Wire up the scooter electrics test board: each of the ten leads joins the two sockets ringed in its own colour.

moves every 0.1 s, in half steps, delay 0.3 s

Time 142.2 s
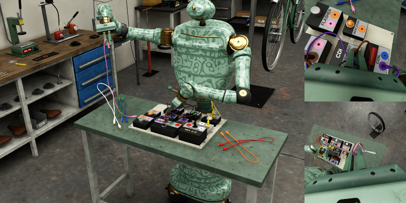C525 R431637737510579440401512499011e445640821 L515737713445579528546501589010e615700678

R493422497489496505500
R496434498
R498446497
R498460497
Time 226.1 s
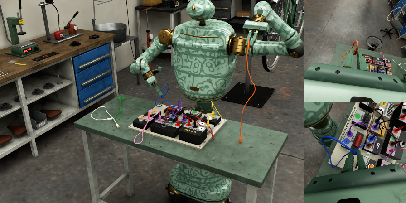C525 R507720734551584480497478402011e465702811 L610623650458564436416500554011e684640688

R540534507521516491500
R536536508511510495500
R526532507e514508510
R515524505503502501500e501500509
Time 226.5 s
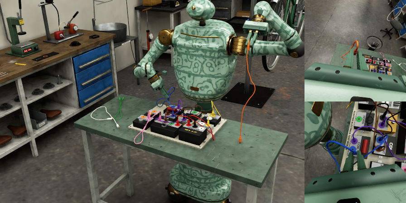C525 R517726737555582487479499402011e471707809 L611623650458564436416500555011e684640688

R506514501e499498506
R503506501500500500500e500500504
hold
hold
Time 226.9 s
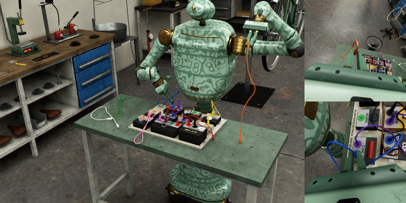C525 R523733738556582489474505404011e474710810 L611623650458564436416500555011e684640688

R500500500
hold
hold
hold
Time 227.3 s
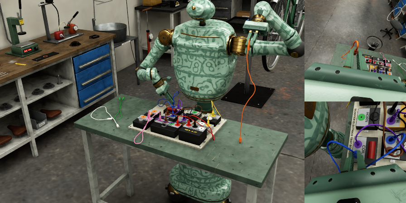C525 R523734738556582489474505404011e475709811 L611623650458564436416500555011e684640688

R498504501
R497508502502500499500
R497512502
R498514501
R500514500
R500514500
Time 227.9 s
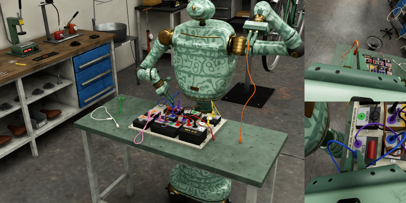C525 R523735738556582489474505404011e475710811 L611623650458564436416500555011e684640688

hold
hold
hold
R500512500
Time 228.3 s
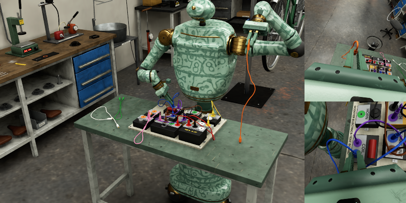C525 R523738738557582489474505404011e475710812 L611623650458564436416499555011e684640688

R498518501
R498522501
R498520501
hold
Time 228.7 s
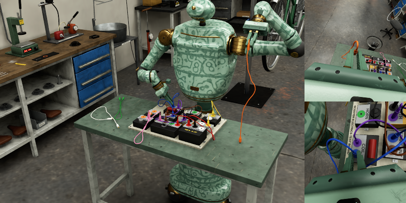C525 R523738738557581489474505404011e476710812 L611623650458564436416500555011e684640688

R498518501
R498518501503502505500
R498516501
R498506501
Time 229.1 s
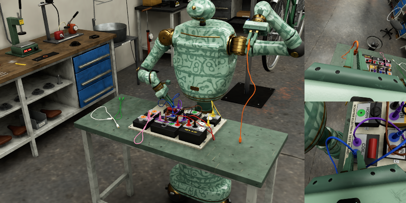C525 R523739738558581489475505403011e476710813 L611623650458564436416499555011e684640688

R498500501
R498494501
R498490501
hold
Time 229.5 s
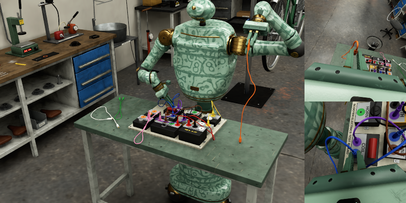C525 R523740738557581489474505404011e476710813 L611623650458564436416499554011e684640688

hold
hold
R498496501499500498510
R498498501499500498504
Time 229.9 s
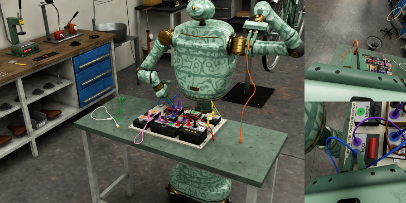C525 R523739738556582490474506404011e476710812 L610623650458564436416499555011e684640688

R500496500
R500494500
R500494500
R500498500
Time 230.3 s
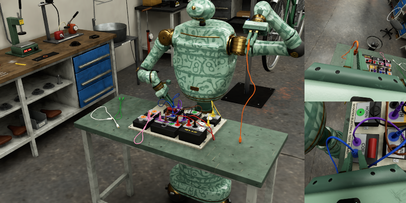C525 R523739738556582489473505404015e476710812 L610623650458564436416500555011e684640688

hold
R500500500500500500485
hold
hold
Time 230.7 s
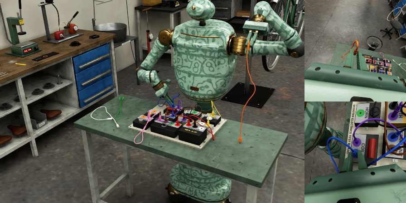C525 R523738738556582489474505404015e476710812 L610623650458564436416500555011e684640688

hold
hold
hold
R500502500
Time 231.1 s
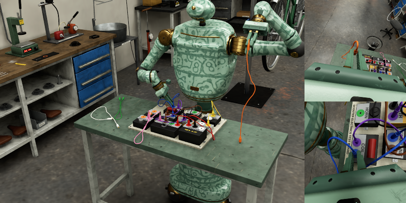C525 R523738738556582489474505404011e476710812 L611623650458564436416499555011e684640688

R500510500
R500516500
R500522500501500502500
R500524500
L499500498
R499520498
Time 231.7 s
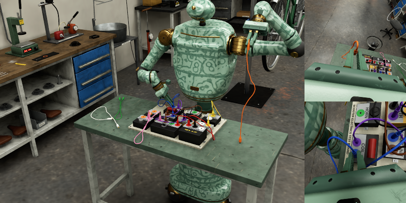C525 R523739738557581489474505404011e476710812 L611623650458564436416500555011e684640688

hold
R499510498
R497500499
R497494499
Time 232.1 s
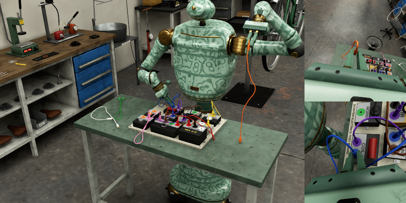C525 R523740738558581489474506404011e476710812 L611623650458564436416500555011e684640688

R497490499
R497488499
hold
hold
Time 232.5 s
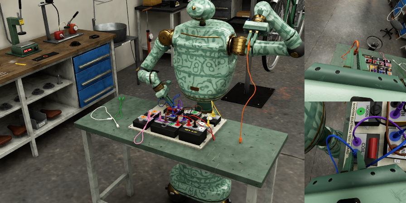C525 R523740738556582490474506404011e476710812 L611623650458564436416499555011e684640688

R497492499
hold
R497496499
R498504501
R498510501
R498514501
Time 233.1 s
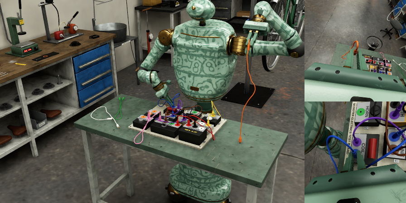C525 R523739738556582490474506404011e476710812 L611623650458564436416499555011e684640688

R499516498
R499514498
R499516498
hold
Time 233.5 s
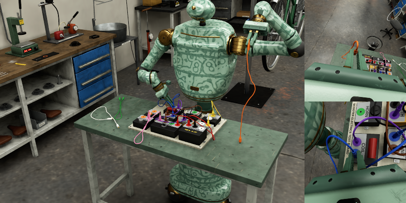C525 R523740738557582489474505404011e476710813 L611623650458564436416500555011e684640688

R499512498
R499508498
R500504500
R500500500
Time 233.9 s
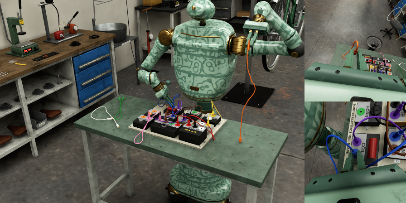C525 R523740738557581489474505404011e476710813 L611623650458564436416500555011e684640688

hold
hold
R499498498500500500510
R499498498500500500509
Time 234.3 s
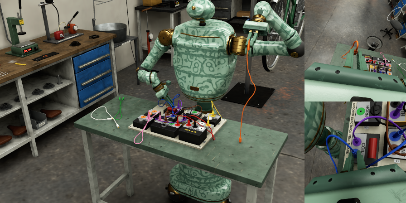C525 R523740738556582489474506404011e476710812 L611623650458564436416499555011e684640688

R498496501 L497500502
R495484503 L485504510502506496500
R491468501 L470508520506512494500
R483450496494496502500 L449514528509518492500
